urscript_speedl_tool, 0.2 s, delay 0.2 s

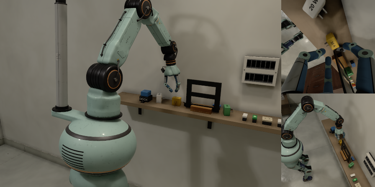R 200 427 1417, 15 99 -9, 99 -14 4, 41, tips 0 -17 147, 45 26 147, -15 9 147. Base. Camera 533, 0 30 95, 100 1 0

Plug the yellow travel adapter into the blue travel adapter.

speedl(in_tool([-0.001, 0.003, 0.064, 0.00, 0.00, 0.00]), a=5)
rq_move(181)
set_thumb([0.000, 0.000, 0.000])
set_index([0.000, 0.000, 0.000])
set_middle([0.000, 0.000, 0.000])
set_base([0.000, 0.000, 0.00])
